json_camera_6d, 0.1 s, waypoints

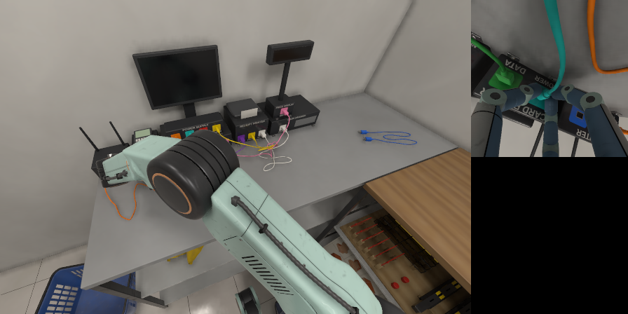R -386 40 737, -24 1 97, -93 27 -24, 10, tips 0 -20 145, 10 5 146, -6 6 145. Base. Head -21 47. Camera 603, 0 -68 -73
{"arm": {"position": [-0.386, 0.040, 0.737], "rotation": [0.263, 0.963, 0.061, -0.933, 0.270, -0.237], "gripper": 0.010, "thumb": [0.000, -0.020, 0.145], "index": [0.010, 0.005, 0.146], "middle": [-0.006, 0.006, 0.145]}, "base": [0.000, 0.000, 0.000], "head": [-0.360, 0.820]}

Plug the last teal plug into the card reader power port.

{"arm": {"position": [-0.386, 0.039, 0.737], "rotation": [0.260, 0.964, 0.064, -0.934, 0.267, -0.235], "gripper": 0.019, "thumb": [0.000, -0.020, 0.146], "index": [0.017, 0.010, 0.147], "middle": [-0.015, 0.010, 0.146]}, "base": [0.000, 0.000, 0.000], "head": [-0.349, 0.820]}
